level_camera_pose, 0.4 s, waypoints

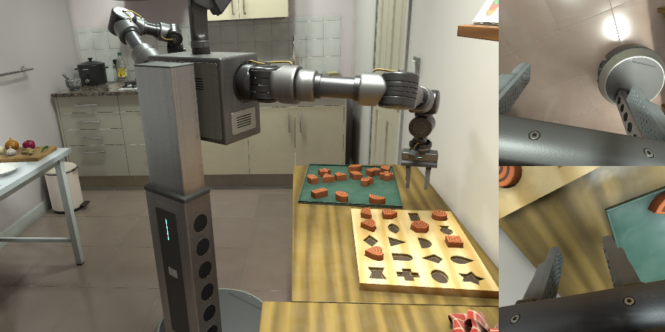R 542 566 1318, 0 100 0, -93 0 37, 46. L -352 337 2018, 0 100 0, 76 0 -65, 110. Base. Camera 1433, -2 34 94, 100 5 0
R636641580500600500407500537046 L412584755500600500576500435110 B500500500

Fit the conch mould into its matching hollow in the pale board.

R635641617500600500411500546046
